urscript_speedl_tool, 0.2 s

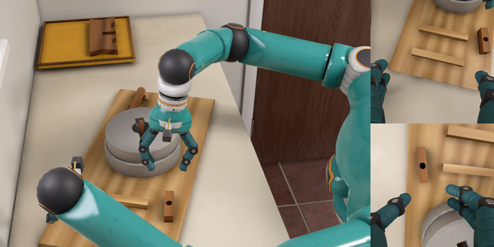R -46 765 861, -12 99 -10, -99 -12 3, 54, tips 0 -41 146, 12 28 147, -12 31 147. L -190 754 698, 0 83 56, 100 1 -1, 126, tips 0 75 145, 12 -75 147, -12 -74 147. Base. Camera 878, 0 61 79, 100 0 0

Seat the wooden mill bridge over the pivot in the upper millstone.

speedl(in_tool([0.139, -0.048, 0.086, -0.05, -0.35, -0.13]), a=5) # right
rq_move(174) # right
set_thumb([0.000, 0.039, 0.000]) # right
set_index([0.000, -0.008, 0.001]) # right
set_middle([0.000, 0.000, 0.000]) # right
speedl(in_tool([0.000, 0.000, 0.000, 0.00, 0.00, 0.00]), a=5) # left
rq_move(0) # left
set_thumb([0.000, 0.000, 0.000]) # left
set_index([0.000, 0.000, 0.000]) # left
set_middle([0.000, 0.000, 0.000]) # left
set_base([0.000, 0.000, 0.00])
